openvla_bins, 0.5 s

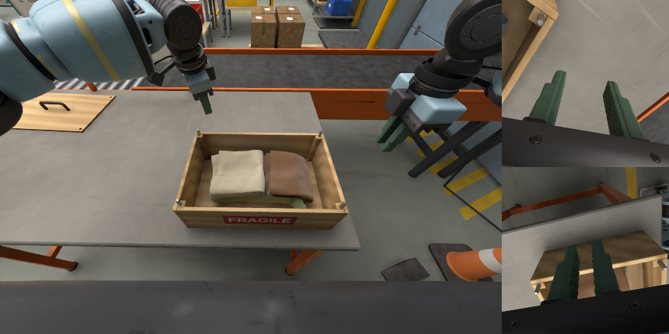R 291 -54 386, 0 61 79, -2 79 -61, 15. L -131 -182 512, 1 38 93, -41 -84 35, 42. Base. Head 0 53. Camera 480, 0 -60 -80

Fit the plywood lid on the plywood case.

128 128 128 128 128 128 35 85 110 173 149 148 185 97 128 128 128 128 128
